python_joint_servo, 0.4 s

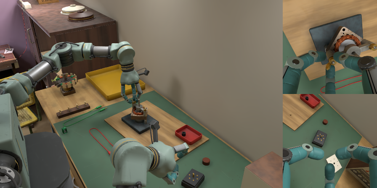R joints 60 62 -29 128 -137 95 -89, 518 -269 228, 71 34 -61, 42 -91 0, 24, tips 0 -20 133, 17 9 133, -17 10 133. L joints 105 40 -105 71 -98 97 -61, 603 273 116, 5 -20 -98, 49 -85 20, 18, tips 0 16 146, 14 -8 147, -16 -8 147. Torso joints 257. Base. Camera 201 -777 804, 34 79 -51, 91 -41 -4
right.servo_j([1.047, 1.089, -0.513, 2.237, -2.391, 1.665, -1.548])
right.gripper.move(0.024)
right.move_thumb(0.000, -0.020, 0.133)
right.move_index(0.017, 0.009, 0.133)
right.move_middle(-0.017, 0.010, 0.133)
left.servo_j([1.825, 0.704, -1.825, 1.240, -1.719, 1.685, -1.068])
left.gripper.move(0.018)
left.move_thumb(0.000, 0.016, 0.146)
left.move_index(0.014, -0.008, 0.147)
left.move_middle(-0.016, -0.008, 0.147)
torso.move(0.257)
base.move(0.000, 0.000, 0.000)

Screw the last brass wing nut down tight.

right.servo_j([1.048, 1.090, -0.513, 2.238, -2.391, 1.665, -1.548])
right.move_index(0.018, 0.010, 0.133)
right.move_middle(-0.018, 0.010, 0.133)
left.servo_j([1.832, 0.693, -1.840, 1.231, -1.700, 1.673, -1.632])
left.gripper.move(0.017)
left.move_thumb(0.000, 0.016, 0.147)
left.move_middle(-0.012, -0.008, 0.146)
